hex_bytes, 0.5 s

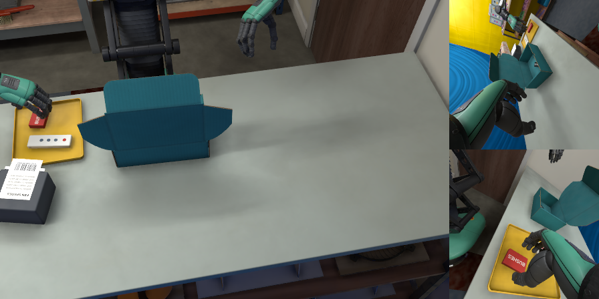R -520 1025 852, 0 100 7, 100 1 -3, 60, tips 15 9 124, 21 84 125, 4 84 125, -13 84 122, -27 86 109. L 100 873 925, 20 84 -50, 93 -1 36, 54, tips 15 -12 125, 21 -82 125, 4 -82 125, -13 -83 122, -28 -85 109. Base. Camera 1885, 1 82 57, 100 -1 0

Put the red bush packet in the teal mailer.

7FD81C9AD8048177E36028008008008008008008008008008008008008008008008008008008008008006EF800800800800800800800800800800800800800800800800800800
